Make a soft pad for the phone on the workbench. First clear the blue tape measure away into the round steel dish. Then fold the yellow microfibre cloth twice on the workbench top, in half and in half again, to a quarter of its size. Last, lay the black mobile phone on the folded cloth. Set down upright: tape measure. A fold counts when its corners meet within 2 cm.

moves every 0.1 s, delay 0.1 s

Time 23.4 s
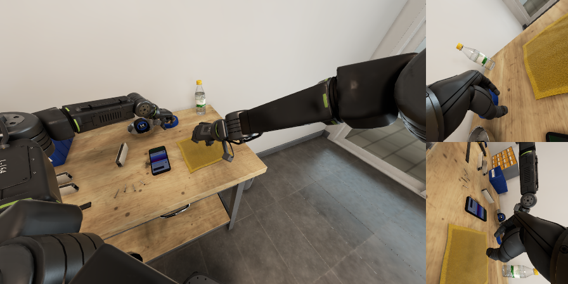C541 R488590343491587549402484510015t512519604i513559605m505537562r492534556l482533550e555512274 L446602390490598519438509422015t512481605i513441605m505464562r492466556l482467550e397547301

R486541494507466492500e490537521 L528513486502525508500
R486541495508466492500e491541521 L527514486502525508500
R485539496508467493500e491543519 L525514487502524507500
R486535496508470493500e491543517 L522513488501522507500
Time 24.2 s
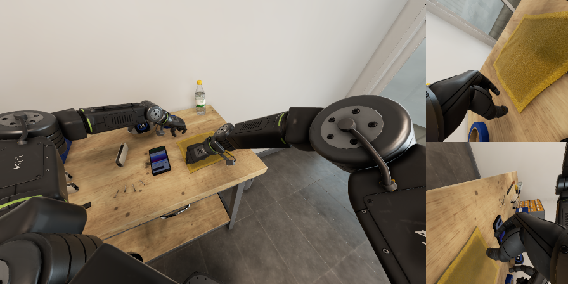C541 R480609341474583550411499455015t512519604i513559605m505537562r492534556l482533550e550532283 L458609384487595526411500454015t512481605i513441605m505464562r492466556l482467550e401548304

hold
L500499498
hold
hold
hold
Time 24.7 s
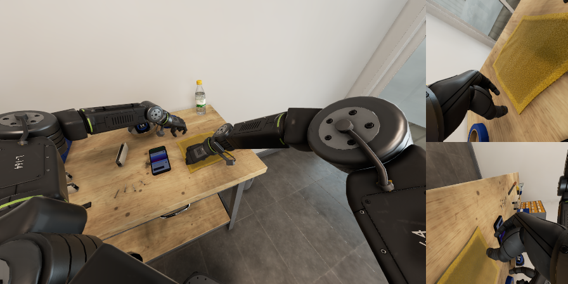C541 R480610341474583550411500454015t512519604i513559605m505537562r492534556l482533550e550532283 L458609384487596526411500454015t512481605i513441605m505464562r492466556l482467550e401549305

R501498497
hold
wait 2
R501501498 L501501498
R500509497 L500509497
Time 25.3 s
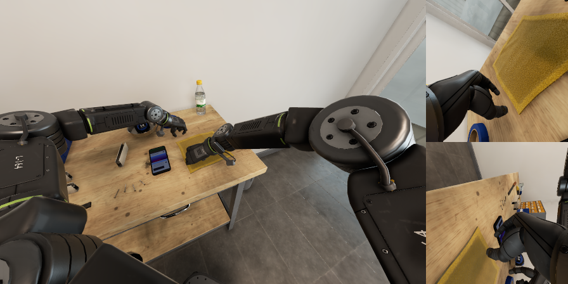C541 R480609341475583550411500454015t512519604i513559605m505537562r492534556l482533550e550532283 L458609384487596526411500454015t512481605i513441605m505464562r492466556l482467550e401549305

R500518496e505519505 L500518496
R499524495e506525506 L500523497
R500525496e504525506 L500524497
R500522497 L500522497
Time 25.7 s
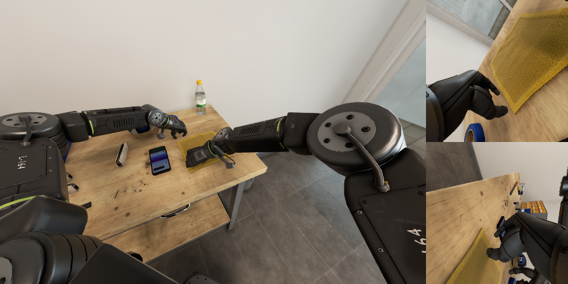C541 R480615340475583550411500454015t512519604i513559605m505537562r492534556l482533550e552537284 L458615384487596526411500454015t512481605i513441605m505464562r492466556l482467550e401550305

R501519497 L500519497
hold
R501506498 L501506498
hold
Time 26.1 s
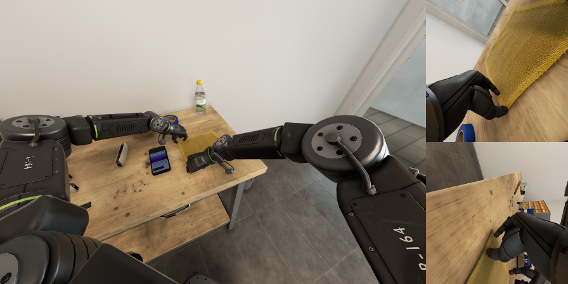C541 R479621339474583550411500454015t512519604i513559605m505537562r492534556l482533550e552541285 L457620384487596526411500454015t512480605i513441605m505464562r492466556l482467550e402552306

Rt501500500
Li500499501
R500500499 L500501499t501500500
hold
Rt501502500i500497500 Lt501495500i500502500
Rt501505500i500495500 Lt501494500i500506500
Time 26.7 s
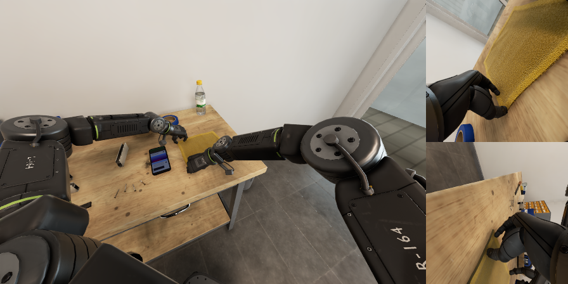C541 R479621340475583550411500454015t512519604i512559605m505537562r492534556l482533550e552541285 L457620384487595527411501454015t512480605i512442606m505464562r492466556l482467550e402552306

Lt501494500
Rt501505500i501494500 Lt501494500i501507500
Rt501504500i501494500 Lt501494500i501508500
Rt501504500i501494500 Lt500494500i501508500
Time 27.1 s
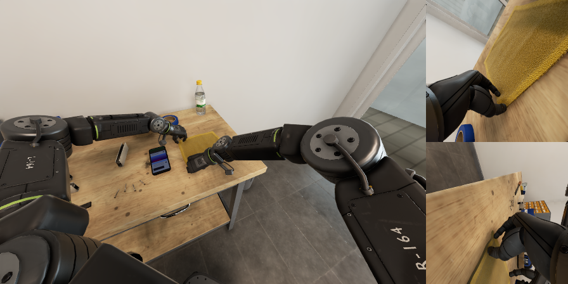C541 R479621340474583550411500454010t512523604i512555606m505537562r492534556l482533550e552541285 L457620384487595527411501454008t512475605i512445606m505464562r492466556l482467550e402552306

Rt501504500i501493500 Lt500494499i501509499
Rt501505500i501493500 Lt500494500i501510499
Rt501505500i501492499 Lt500494499
Rt501506500i501491498 Lt501494500i501504499
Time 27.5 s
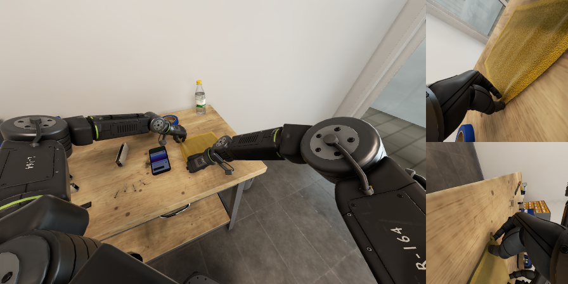C541 R479621340474583550411500454004t512526605i513550607m505537562r492534556l482533550e552541285 L458620384487595527411501454000t512470605i513451607m505464562r492466556l482467550e402552306

Rt501506500i502491498 Lt501493500
Rt501507499i501493498
Rt501508499i501493498 Lt501492499i501505499
Rt501508498i501492498 Lt501486495i502515495m500500499r500500499l501500499
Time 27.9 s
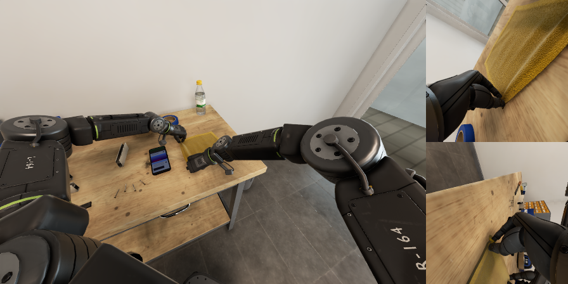C541 R479621340474583550411500454000t512529605i514546606m505537562r492534556l482533550e552541286 L457620384487595527411501454000t512467606i513451607m505464562r492466556l482467550e402552306

Rt502516494i503484494m500500498r500500498l500500498 Lt502478491i504524491m500500497r500500497l501500498
Rt503524490i505475489m500500497 Lt503472488i506529487
R501499500t503527488i505474487r500500497 L501500499m500500497l500500498
R505491501501500501500m500500497l501500498 L504492501m500500497r500500498l500500498
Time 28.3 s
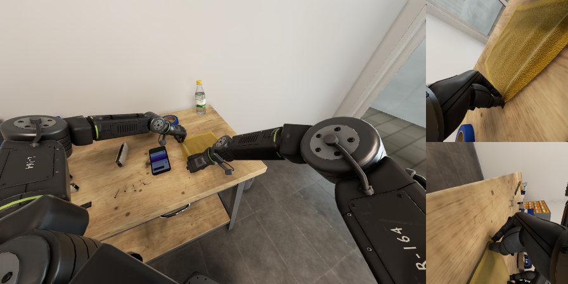C541 R479621340474583550411500454000t512530605i514544606m505537560r492534554l482533549e552541285 L458620384487595527411501454000t512466606i513454606m505464560r492466553l482467548e402552306

R509481504502500501500m500500497r500500498 L509482503t503471488i505528487r500500498
R517470507503500502500r500500498l501500498 L517470507m500500497r500500498l501500498
R524463510503500502500m500500497r500500498l500500498 L524462510r500500498e516485512
R532462513504500502500r500500498l500500498 L532461514m500500497r500500498l500500498
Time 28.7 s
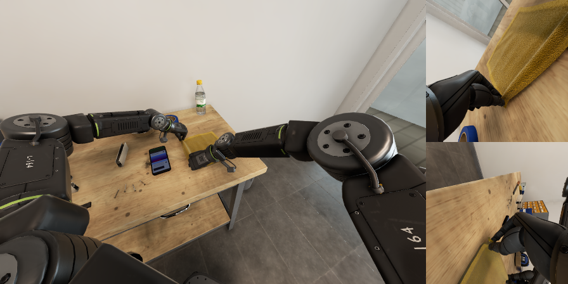C541 R483615341474581552411500454000t512530605i514544606m505537557r492534552l483533547e556536284 L461615385487596526411500454000t513466606i514454606m505463556r492466551l483467546e404550307

R536467516504499502500m500500498r500500498l500500498 L537466516r500500498
R535475516m500500498r500500498 L535475516r500499498l500500498
R530483515503500501500r500501498l500501498 L531482513m501499498l500499499
R520490509m500501498 L520490508r500499499
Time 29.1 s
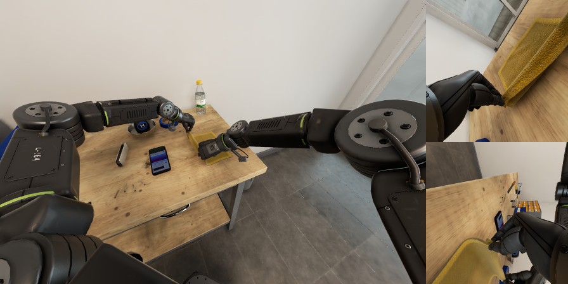C541 R491606346472579554411500454000t512530605i514544606m505537555r492533550l482533545e561533282 L469606390487596526411500454000t513466606i514454606m505463554r492466549l482467544e410546312

R511495504 L511494503r500499499
Rr499501499l500501499 Ll500499499
hold
Lr499499499
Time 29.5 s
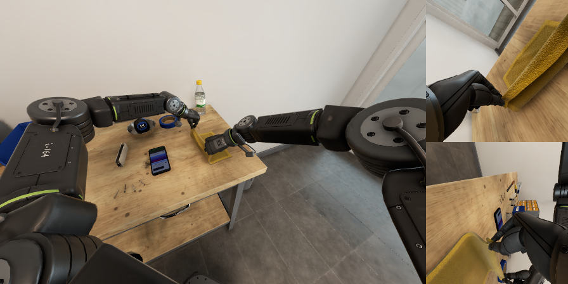C541 R496604348472578556411500454000t512530605i514544606m505538553r492534548l482534543e564532281 L474604392487596526411500454000t513466606i514454606m506462553r492465548l482466543e414545314

Rr500501499l500501500 L501499499
R502500499 L503500500
R512505502501500501500 L512505503
R523511507502500502500r500501500 L523511507
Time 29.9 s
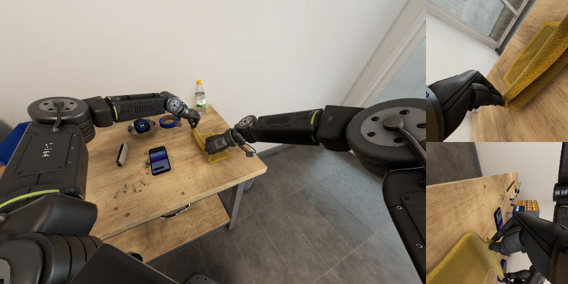C541 R496604348472578556411500454000t512530605i514544606m505538553r491535547l482535543e564532281 L474604392487596526411500454000t513465606i514454606m506462553r491464547l482465543e414545314

R534522511504500502500 L534522512
R540531513505500503500 L540530514
R537535511 L537534513
R531532509504500502500 L531531510e537517513
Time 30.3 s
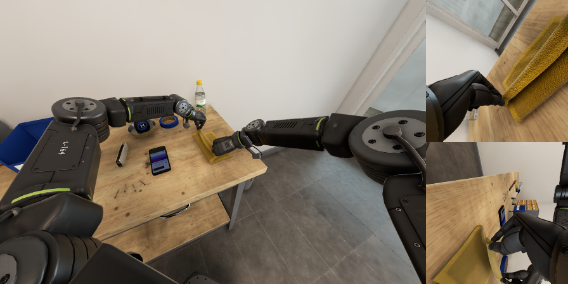C541 R505609352470576558411500454000t512530605i514544606m505538553r492536547l482535543e569538282 L483609396487596526411500454000t513465606i514454606m506462553r491464547l482465543e423548318

R519522504 L520522505
hold
hold
hold
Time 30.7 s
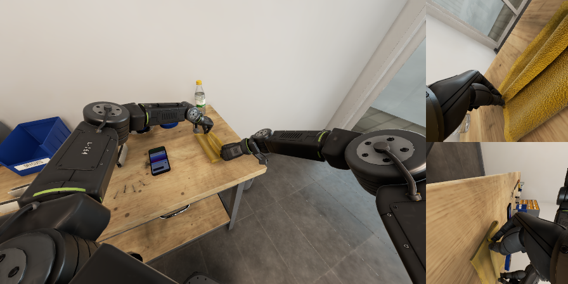C541 R512618354469573561411500454000t512530605i514544606m505538553r492536547l482535543e572546282 L490618398487596526411500454000t513465606i514454606m506462553r491464547l482465543e431552321

hold
R501500499t503526489i505476488 Lt503472488i505527487
Rt502517493i503485493m500500502r500499501l500500501 Lt502482493i503517492m500500502r500500501l500500501
Rt501499498i500504499m500500505r500497503l500499502 Lt500503499i500498499m499501506r500501503l501501504
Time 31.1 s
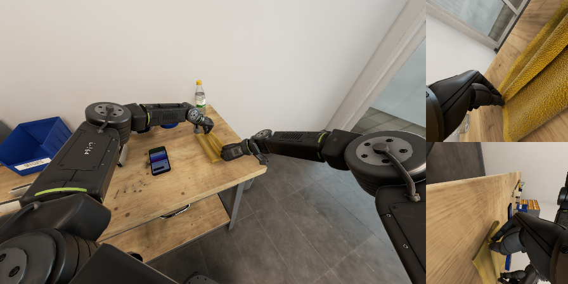C541 R512618354469573561411500454000t512531605i514544606m505538553r492536547l482535543e572546282 L491618399487596526411500454000t512465606i513453606m506462553r491464547l482465543e432552322

Rt501486499i499519500m500498507r500498507l501498506 Lt500519499i499484499m499501505r501503506l501503505
Rt501483499i499520499l500498504 Lt500521499i499483499m500501506r500502507l501502506
Rt500484500i499518499m500500502 Lt500520498i499484499m500500504
Rt500493500i500506499m500500502r500500502l500500501 Lt500509499i500494500m500501503
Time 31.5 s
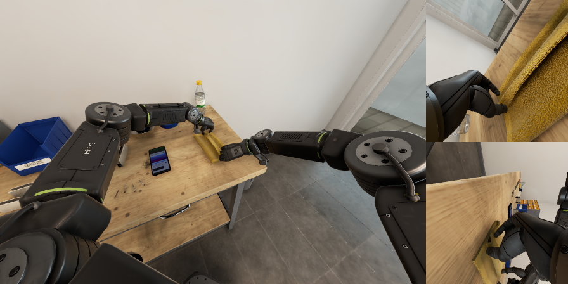C541 R512618354469573561411500454021t513516604i513563605m505536560r492534554l482533548e572546282 L491618399487596526411500454020t512484605i512437605m505464560r492467554l482468549e432552322

Rt500499500m500501503l501500501 Lt500502500i500499500m500500502
R501498499i500498501m500500503r500500501 L501498499
R507496501l500500501 L506496501
R512493504t500502500l500500501 L512494504t500499500
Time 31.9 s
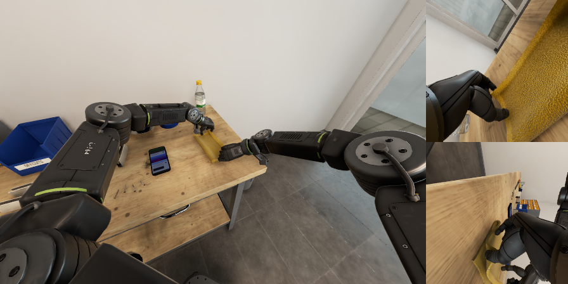C541 R512618354469573561411500454023t513515604i513564605m505537562r492534555l482533549e572546282 L491618399487596526411500454023t512486605i513436605m505464562r491466555l482467550e432552322

R515488505499504501500t500500501l500500501 L515492505500497500500
R514483505497509503500 L515490506499492499500
R508475502495516505500 L511488503499485497500
R503468500493522506500 L505486501499478495500
